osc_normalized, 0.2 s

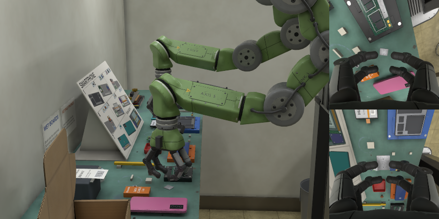R 439 -291 86, -1 1 -100, -100 0 1, 21, tips 18 -19 131, 18 18 131, -18 12 128, -18 -12 128. L 392 138 34, 0 1 -100, -89 46 0, 25, tips 18 21 131, 18 -20 131, -18 -20 131, -18 20 130. Base. Camera 286 1303 564, 9 -96 -27, -100 -9 -2

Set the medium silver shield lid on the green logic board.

[0.000, 0.000, 0.000, 0.000, 0.000, 0.000, 0.90, 0.000, 0.000, 0.000, 0.000, 0.000, 0.000, 0.000, 0.000, 0.000, 0.000, 0.000, 0.000, 0.025, 0.046, -0.075, -0.029, 0.010, -0.118, 0.60, 0.000, 0.000, 0.000, 0.000, 0.000, 0.000, 0.000, 0.000, 0.000, 0.000, 0.000, 0.000, 0.000, 0.000, 0.000]
